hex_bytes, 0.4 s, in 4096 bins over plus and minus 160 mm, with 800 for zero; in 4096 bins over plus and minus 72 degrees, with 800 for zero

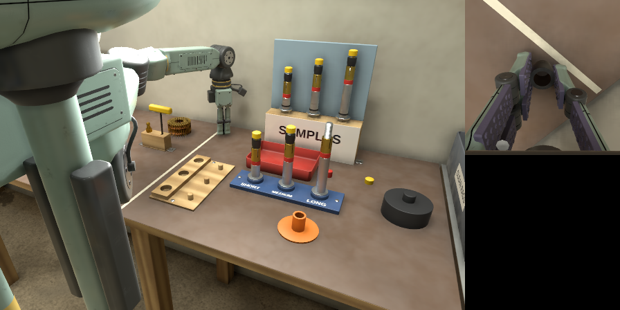R -39 453 1067, 0 100 0, -25 0 97, 22. Base. Camera 1236, 0 47 88, 100 1 0

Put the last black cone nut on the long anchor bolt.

7D878E61F8018027B9FFF800800800
